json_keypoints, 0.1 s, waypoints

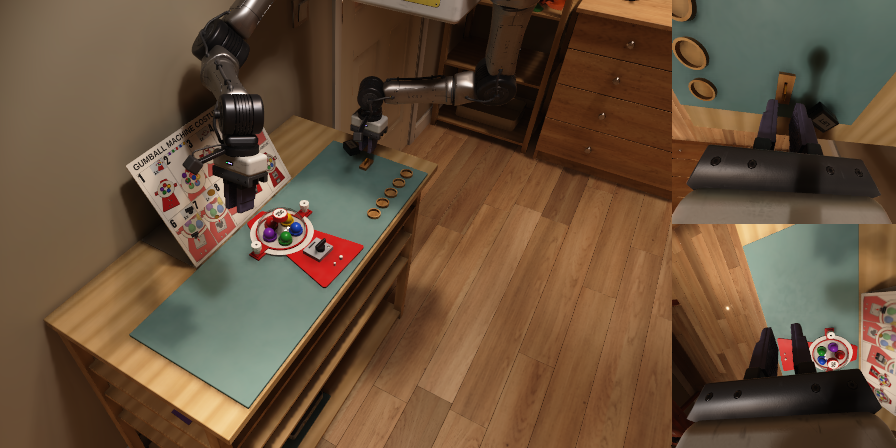R 617 -58 321, 32 10 -94, -7 -99 -13, 20. L 21 -82 84, 0 -1 -100, -2 -100 1, 18. Base. Camera 1185 494 999, -62 -37 -69, -51 86 0
{"right": {"points": [578.5, -69.2, 433.6, 618.8, -37.9, 323.2, 615.9, -77.2, 318.2]}, "left": {"points": [20.6, -81.3, 204.4, 20.6, -101.4, 84.5, 21.2, -63.5, 84.2]}, "base": [0.0, 0.0, 0.000]}

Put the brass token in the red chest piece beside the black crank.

{"right": {"points": [615.0, -80.0, 479.6, 660.9, -47.6, 371.7, 658.3, -86.8, 366.1]}, "left": {"points": [18.3, -84.7, 202.3, 17.8, -103.8, 82.3, 18.2, -65.8, 82.2]}, "base": [-0.5, 0.1, 0.000]}
